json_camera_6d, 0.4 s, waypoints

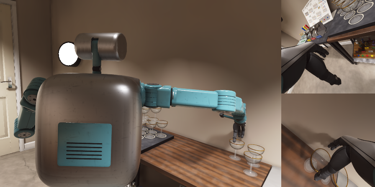R 576 264 1157, -4 99 16, 68 -9 73, 96, tips 15 -9 124, 21 103 125, 4 103 125. L -329 264 1161, -4 99 16, 4 16 -99, 88, tips 15 5 124, 21 -98 125, 4 -98 125. Base. Camera 555, 4 -99 -16
{"right": {"position": [0.576, 0.264, 1.157], "rotation": [-0.732, -0.142, 0.667, 0.680, -0.093, 0.727], "gripper": 0.096, "thumb": [0.015, -0.009, 0.124], "index": [0.021, 0.103, 0.125], "middle": [0.004, 0.103, 0.125]}, "left": {"position": [-0.329, 0.264, 1.161], "rotation": [0.998, 0.037, 0.045, 0.039, 0.164, -0.986], "gripper": 0.088, "thumb": [0.015, 0.005, 0.124], "index": [0.021, -0.098, 0.125], "middle": [0.004, -0.098, 0.125]}, "base": [0.000, 0.000, 0.000]}

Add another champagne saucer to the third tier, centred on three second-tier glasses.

{"right": {"position": [0.573, 0.276, 1.159], "rotation": [-0.739, -0.144, 0.658, 0.672, -0.090, 0.735], "gripper": 0.092, "thumb": [0.015, -0.005, 0.125], "index": [0.021, 0.100, 0.125], "middle": [0.004, 0.101, 0.125]}, "left": {"position": [-0.329, 0.264, 1.161], "rotation": [0.998, 0.037, 0.045, 0.039, 0.164, -0.986], "gripper": 0.088, "thumb": [0.015, 0.005, 0.124], "index": [0.021, -0.098, 0.125], "middle": [0.004, -0.098, 0.125]}, "base": [0.000, 0.000, 0.000]}
